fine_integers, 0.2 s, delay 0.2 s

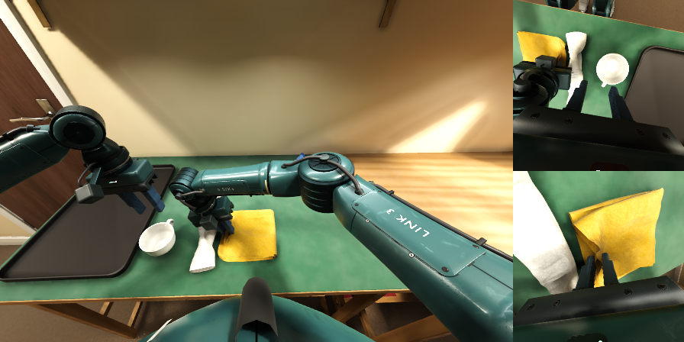R 409 89 828, -1 -35 -93, 0 -93 35, 15. L 382 256 973, 0 -16 -99, 1 99 -16, 40. Base. Head 0 40. Camera 114 0 1310, 77 0 -64, 0 -100 0
40931,8862,82787,27787,8,-112,1460,38208,25574,97318,-235,-31301,2523,4031,0,0,0,3,6973

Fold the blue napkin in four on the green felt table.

40570,10034,82930,28687,10,-114,1459,38210,25559,97321,-236,-31301,2522,4031,-5,-4,0,2,6978
